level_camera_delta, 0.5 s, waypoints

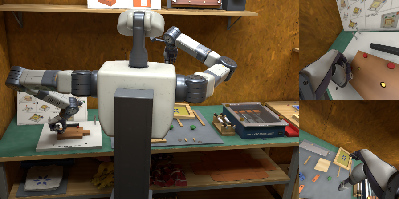R 116 462 1743, 0 100 0, 4 0 100, 96, tips 15 -12 123, 21 106 124, 4 106 125, -13 107 122, -28 104 102. L -477 828 1583, -1 100 2, 93 1 -37, 0, tips 17 -39 104, 20 -50 105, 7 -44 65, -10 -42 58, -22 -40 53. Base. Camera 869, 1 36 93, 100 -4 0

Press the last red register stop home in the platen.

R497502504500500500500 L500503499498500499500t500502501i499494502m500502502r500500501l500500501
